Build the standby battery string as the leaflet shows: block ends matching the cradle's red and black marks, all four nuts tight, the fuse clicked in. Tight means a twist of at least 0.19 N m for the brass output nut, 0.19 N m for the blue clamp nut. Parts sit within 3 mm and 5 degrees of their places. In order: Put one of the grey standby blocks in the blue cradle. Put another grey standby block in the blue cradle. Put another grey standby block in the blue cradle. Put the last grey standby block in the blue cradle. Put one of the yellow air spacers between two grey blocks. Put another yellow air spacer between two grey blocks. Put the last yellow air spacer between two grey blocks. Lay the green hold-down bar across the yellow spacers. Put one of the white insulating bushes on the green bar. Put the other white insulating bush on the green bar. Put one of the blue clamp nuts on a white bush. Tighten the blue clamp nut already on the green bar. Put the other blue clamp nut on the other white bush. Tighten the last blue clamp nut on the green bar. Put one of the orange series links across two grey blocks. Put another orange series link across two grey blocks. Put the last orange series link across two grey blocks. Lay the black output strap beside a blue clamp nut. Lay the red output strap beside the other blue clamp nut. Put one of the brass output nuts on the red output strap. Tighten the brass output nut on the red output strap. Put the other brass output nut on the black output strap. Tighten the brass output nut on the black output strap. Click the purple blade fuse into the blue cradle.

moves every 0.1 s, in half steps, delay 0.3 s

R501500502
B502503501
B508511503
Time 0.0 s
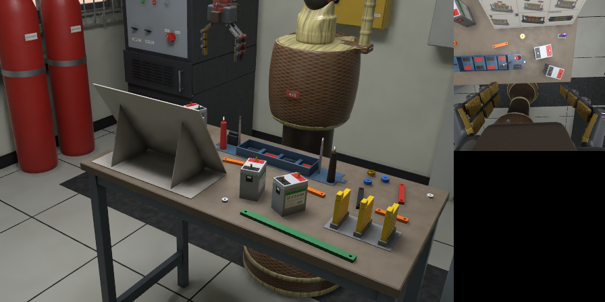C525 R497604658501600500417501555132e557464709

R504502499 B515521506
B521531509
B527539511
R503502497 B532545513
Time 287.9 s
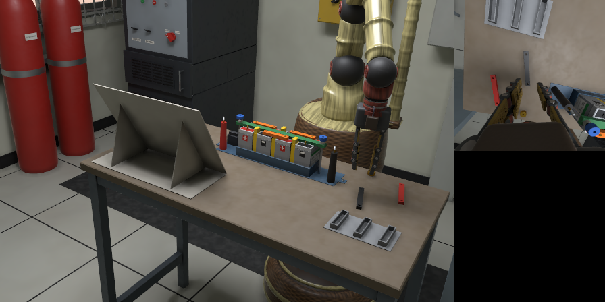C525 R605661557499600501405499531036e615524639

R501514502
hold
hold
hold
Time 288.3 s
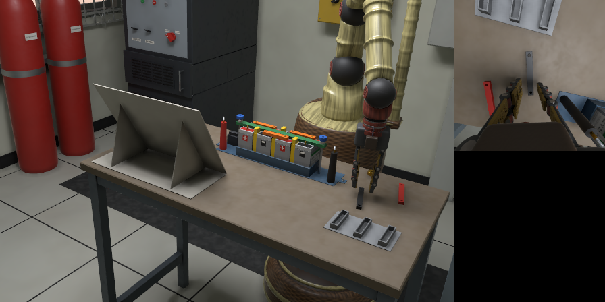C525 R606671556500600500405500531036e614527635

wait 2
R499512504
R498522507500500500464
R497526505
R501522502
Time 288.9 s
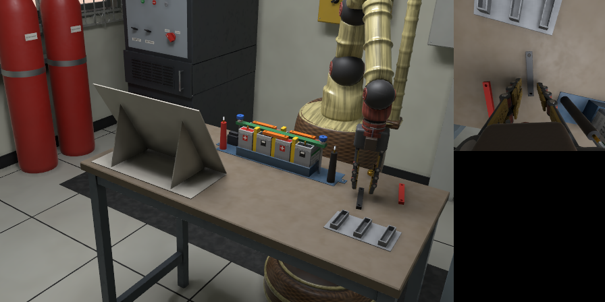C525 R606672556500600500405500531036e614527635

hold
R502502501
hold
hold
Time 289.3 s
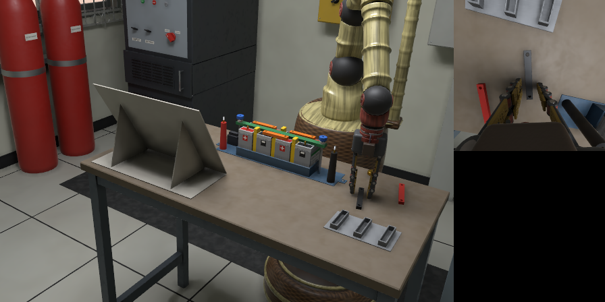C525 R605677557500600500405500531036e614529632

hold
hold
hold
hold
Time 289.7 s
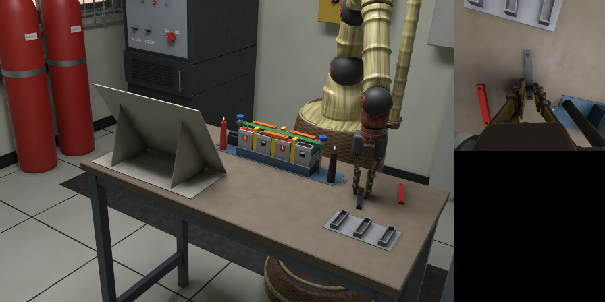C525 R605677557500600500405500531016e614529632

hold
R501486504
R501468504
R499438504500502500500
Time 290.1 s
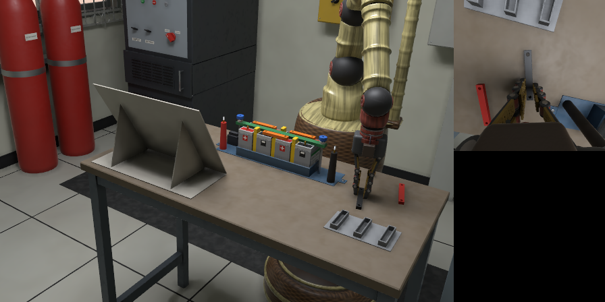C525 R605677557500600500405500531015e614529632

R496412509500508500500
R488392516500522500500
R478388527502540499500
R470402535502566499500
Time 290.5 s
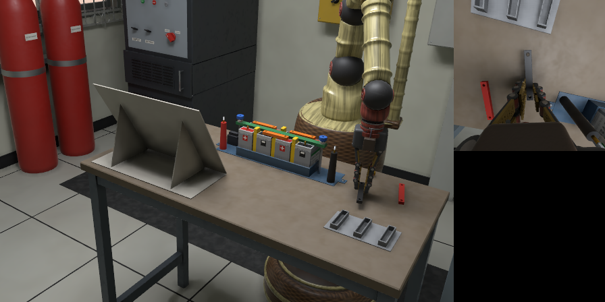C525 R605667557500600500405500532015e614524641

R464422537500588500500
R466446536500598500500
R468462536502600501500
R468474536502600501500
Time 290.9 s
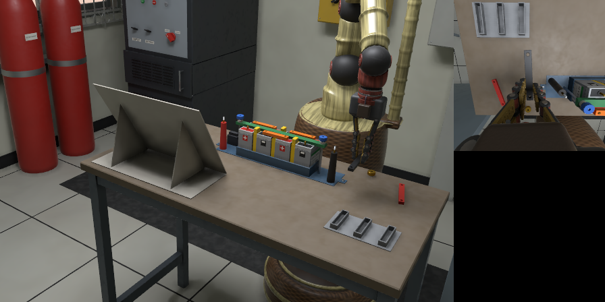C525 R600645563501600499424501565015e614516656

R468480536500600500500
R468484536500598500500
R465488539500592500500
R463500541501576502500
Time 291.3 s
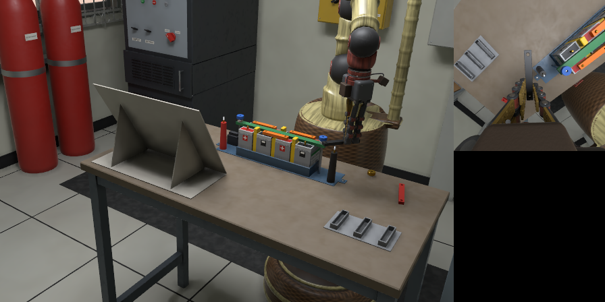C525 R592637570500600500489500599015e613513664

R465514540501554502500
R478526527501528502500
R491532513501510502500
R500528506
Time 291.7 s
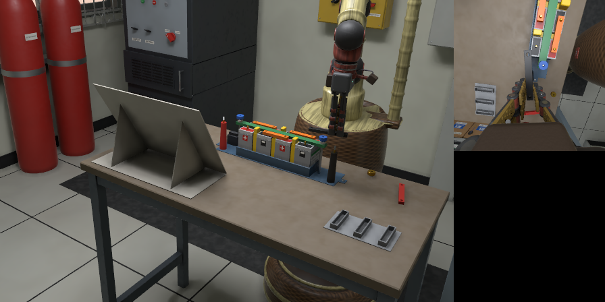C525 R584636578501600500550500587015e613512670

R501520504
R502512501
R502506501
R502502501
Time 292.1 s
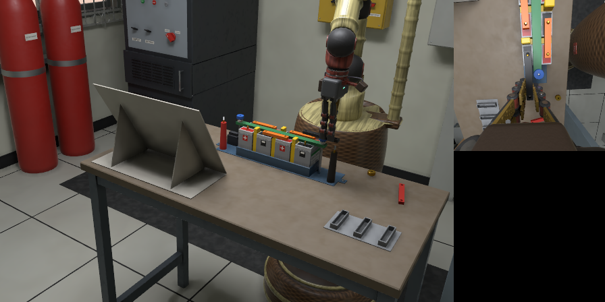C525 R581642581500600500557500582015e612513668

hold
hold
hold
hold
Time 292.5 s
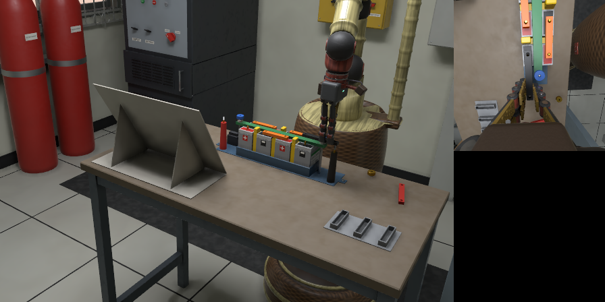C525 R581644581500600500557500582015e612514667

R504502501
R506504498499498498500
R506508498
R504508499
R502508501
R504508501
R505508503
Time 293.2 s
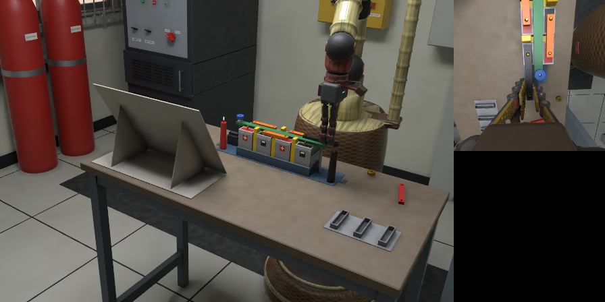C525 R582645580501600500556500583015e611514666

R504504501
R504504501
R504504501
R504506501
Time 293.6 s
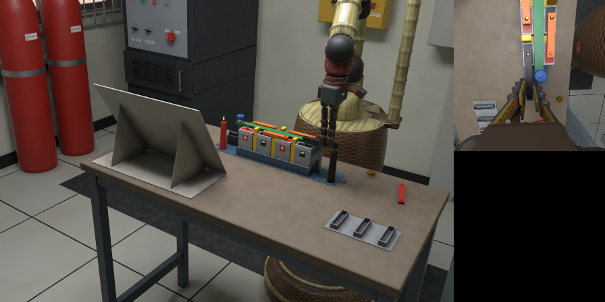C525 R582646580501600500556500583015e611514665

R504506501
R504506501
R504506501
R504506501
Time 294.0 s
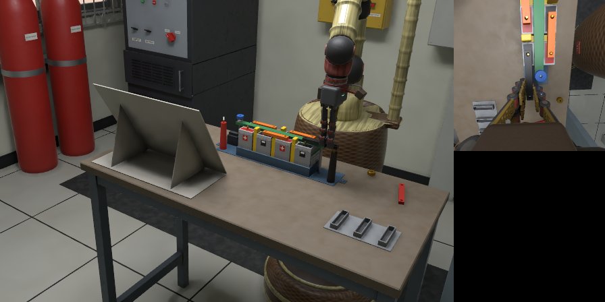C525 R582647580501600500556500583015e611514665

R504506501
R504508501
hold
hold
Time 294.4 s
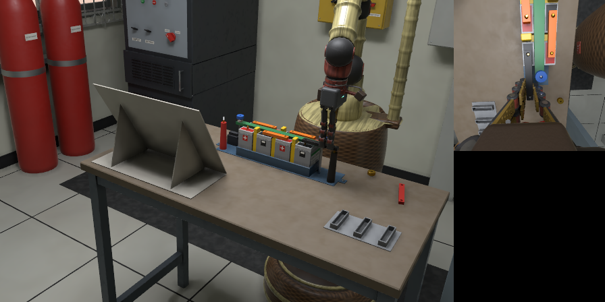C525 R582648580501600500556500583015e611515664

hold
hold
R504506501
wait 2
R505506503
R504506505502500501500
R502508506
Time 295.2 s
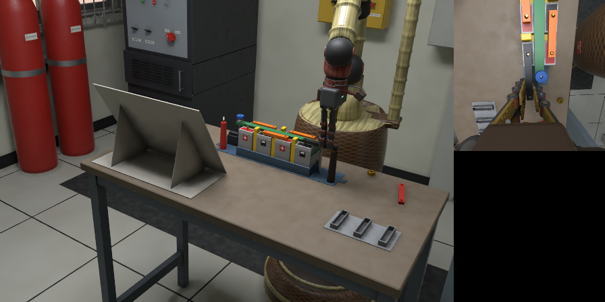C525 R582648580501600500556500583015e610515664

R501508504
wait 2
R503506503
hold
R503508503
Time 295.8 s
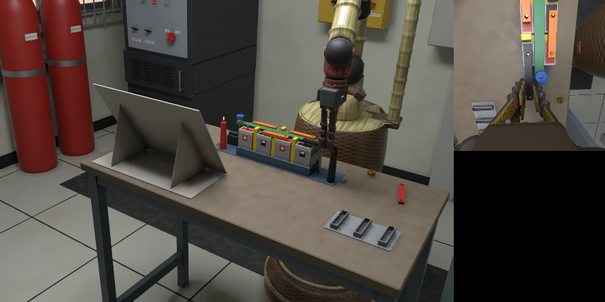C525 R582648580501600500556499583015e610515664

R503508503501500502500
hold
hold
hold
hold
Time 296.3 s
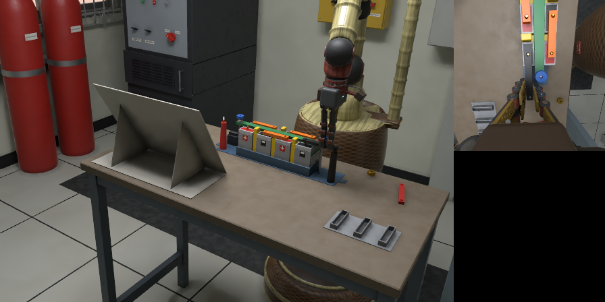C525 R582648580501600500556499583015e610515664

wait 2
R504506505
R504506507
R505506509
R502506508
R500504506502500501500
R499502502
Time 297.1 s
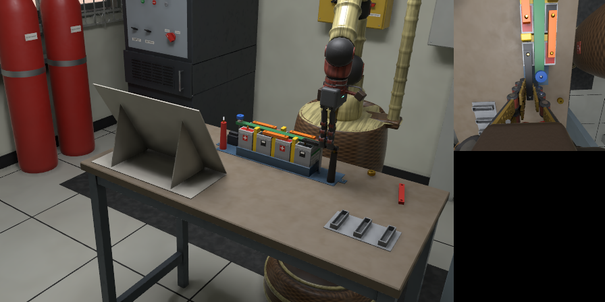C525 R582648581500600500556500583015e611515664

R500504500
R502504499
R506502500
R509502502
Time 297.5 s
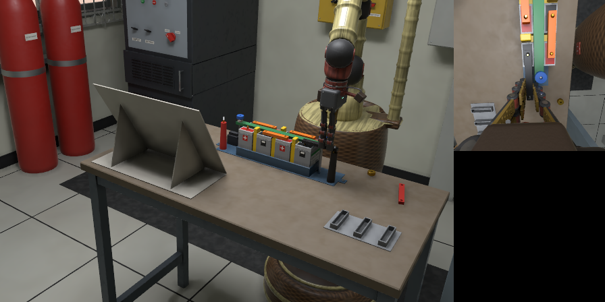C525 R581649581500600501556499583015e610515663

R508504506
R506506509
R504508507
R504506505
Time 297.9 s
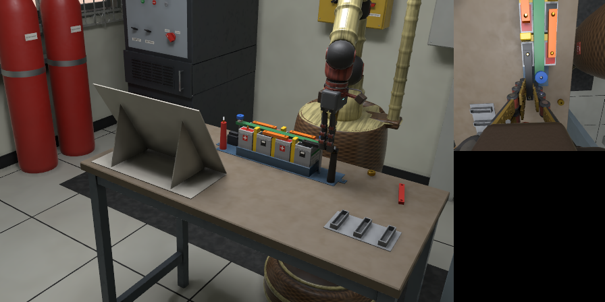C525 R582650581500600501556499583015e611515663

R503504503
hold
R503506503
hold
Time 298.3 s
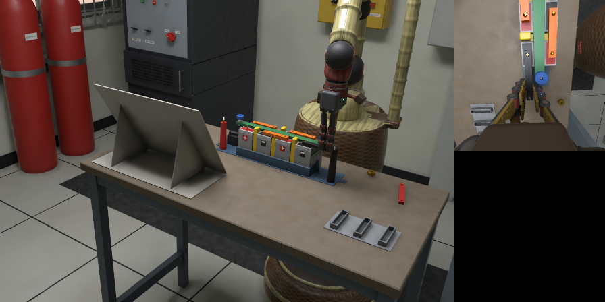C525 R582650581500600501556499583015e610515663

hold
hold
R503502503500500500510
R503502503501500502508
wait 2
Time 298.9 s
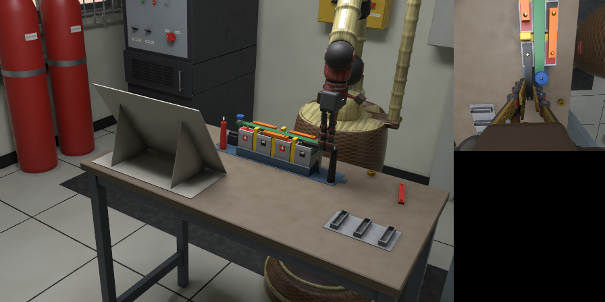C525 R582650581501600500556499583015e610515663

hold
hold
hold
hold
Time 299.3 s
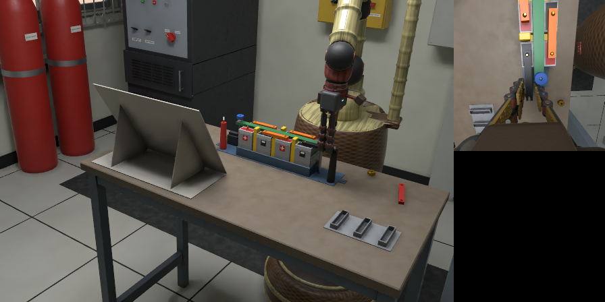C525 R582651581500600501556499583023e610515663

R504484501
R508468500500496500513
R528448488498484501500
R552440478498466501500
R574460466500436500500
R586490458502412499500
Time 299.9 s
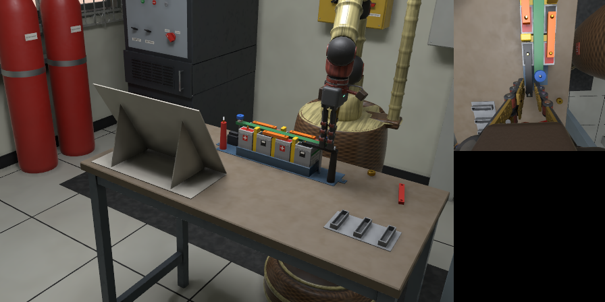C525 R584644580500600500552500585023e612514666

R585516456502402499500
R580526460501398498500
R579532462501398498500
R579536462501398498500
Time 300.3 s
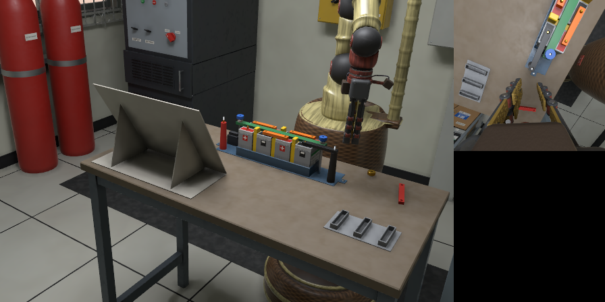C525 R600640571499600500496500600036e615514663

R585542460499398498500
R588550457499402498500
R588564457499422498500
R582578459499446498500
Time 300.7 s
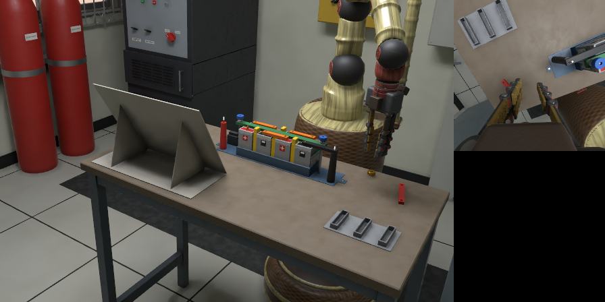C525 R617647562500600500428499569036e619517653

R559584472499472498500
R532578487498490499500
R512558499498498499500
R503536503
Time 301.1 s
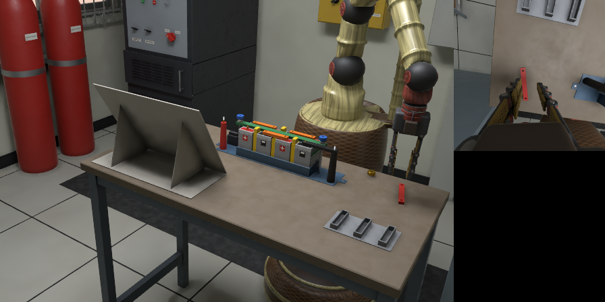C525 R634663553499600501405499532036e625525637

R501518502
hold
hold
hold
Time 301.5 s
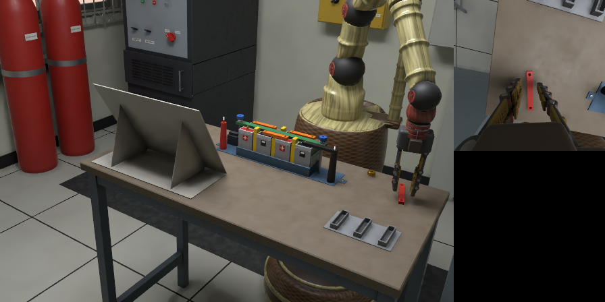C525 R635671553500600500405500531036e627529632

hold
hold
R499500504
hold
R499500502
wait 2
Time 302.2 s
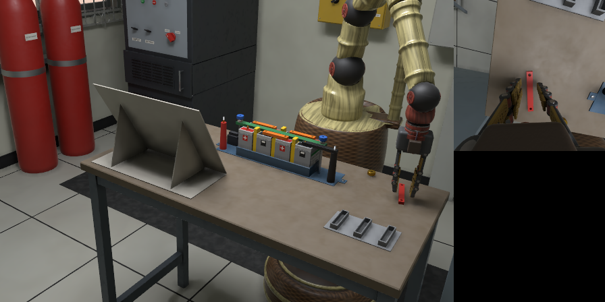C525 R635671553500600500405500532036e627528633

hold
R501510502500502500500
R499522502500504500464
R499526502
R501520502
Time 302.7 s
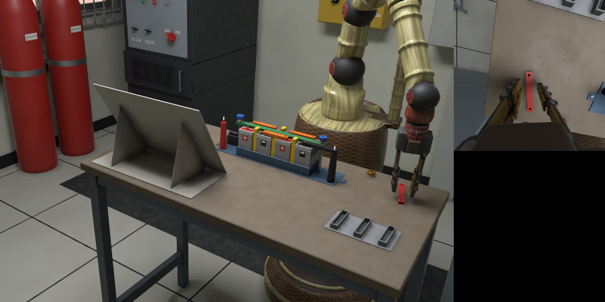C525 R635672553500600500405500532036e627529632

R501512502
hold
hold
hold
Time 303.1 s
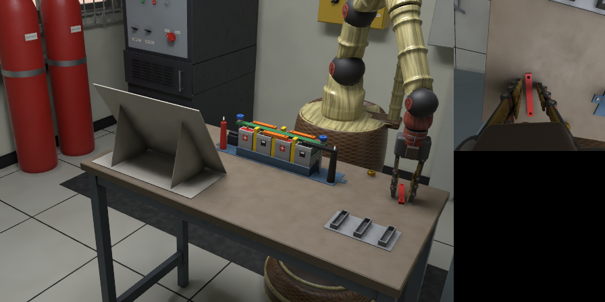C525 R635677553500600500406500533027e627531629

hold
hold
hold
hold
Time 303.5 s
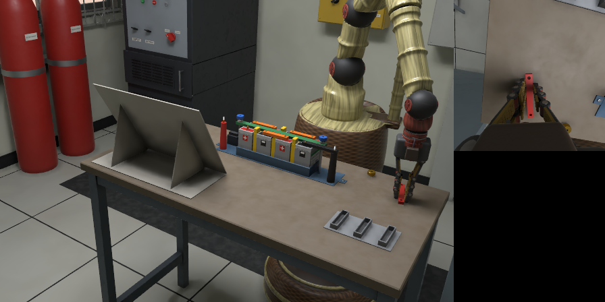C525 R635677553500600500406500533015e627531629

hold
R501484502
R499466504
R494436508500502500500
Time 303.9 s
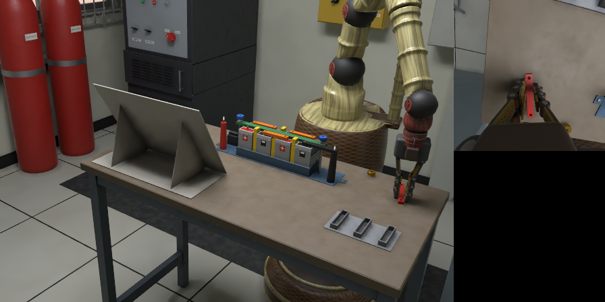C525 R635677553500600500406500533015e627531629

R485414514500504500500
R467398523500508500500
R447398535500512500500
R430408546502520501500
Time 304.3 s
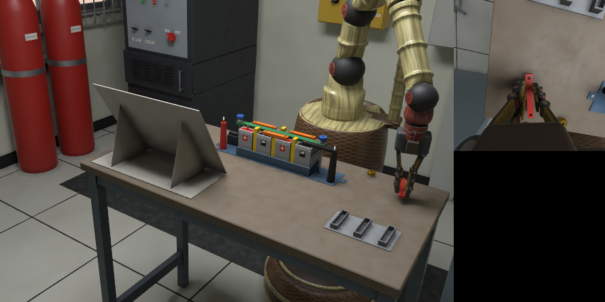C525 R634667553500600500406500534015e625525637

R415424554502526501500
R407440561502534501500
R399452565502542501500
R396466568502548501500
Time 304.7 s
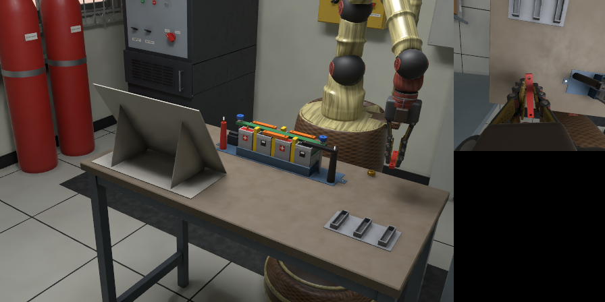C525 R621647561501600499411501545015e619516655

R395474570501552502500
R395482570501556504500
R395486570503558503500
R392492569502560501500
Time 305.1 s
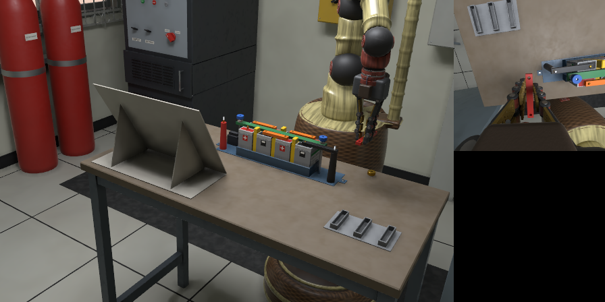C525 R599637574501600499429502571015e615512670

R392494569502562501500
R392494569503562503500
R392494569501562504500
R393494571501560504500
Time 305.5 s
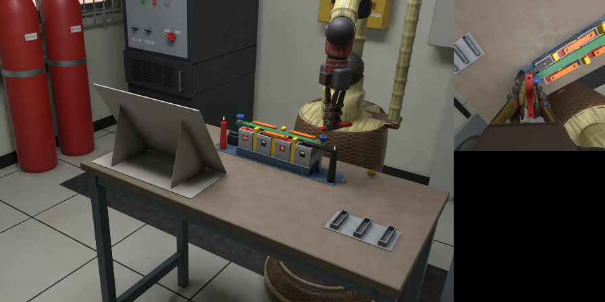C525 R576634589502600499466502594015e614511678

R393492571503558503500
R393492571503554503500
R392494569503550503500
R392496569502544501500
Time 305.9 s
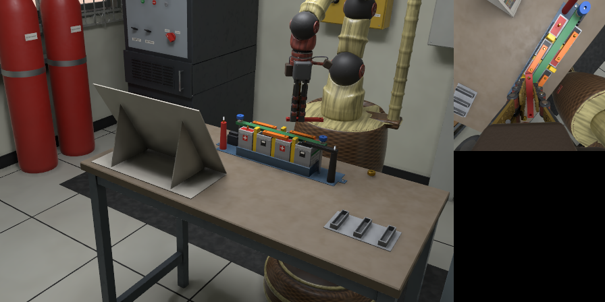C525 R553633604501600499510501599015e612511680

R392496569502540501500
R393498571503532503500
R398502567503522503500
R416520556501512504500
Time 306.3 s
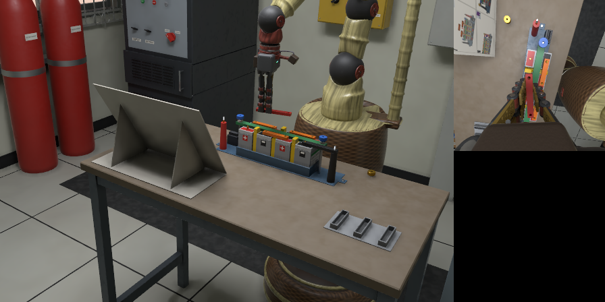C525 R529632618502600499544500590015e604512678

R437538542
R466542526
R487538512
R499528504
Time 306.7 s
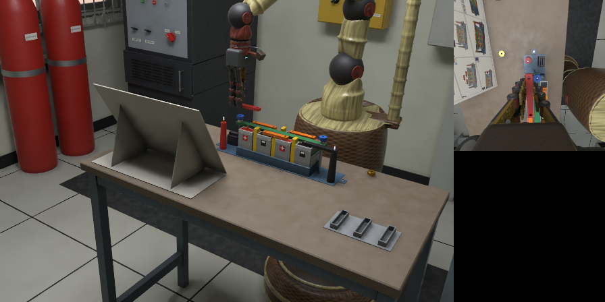C525 R509635631501600499556500583015e593514675

R502520501500500500500
R504512501
R502508501
hold
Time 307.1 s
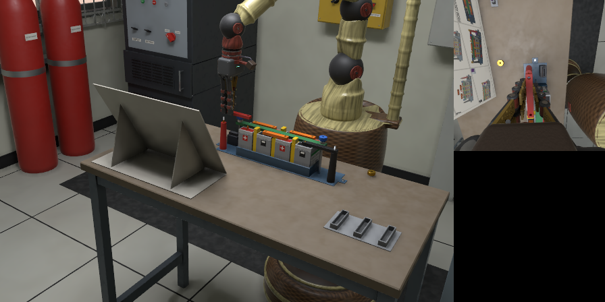C525 R505642633500600500557500583015e589516674

hold
hold
hold
hold
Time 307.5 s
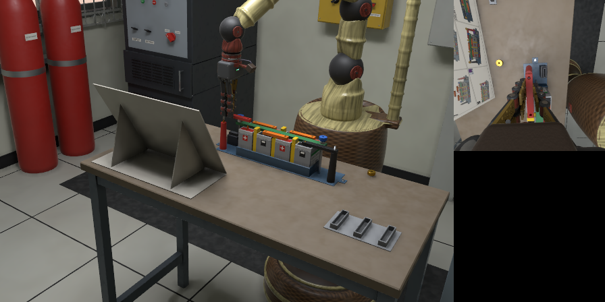C525 R505644633500600500557500582015e589516674

R502500501
hold
R504500501
hold
hold
R505498503
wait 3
